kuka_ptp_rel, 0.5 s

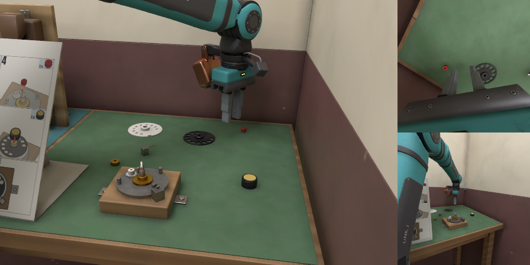R joints 50 15 91 0 74 -95, 533 -570 864, 0 0 -100, -71 71 0, 29. Camera -291 -452 1189, 91 -4 -41, -4 -100 2

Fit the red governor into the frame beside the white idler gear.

PTP_REL {A1 -0.31, A2 3.55, A3 -3.22, A4 0.01, A5 -0.18, A6 -8.63}
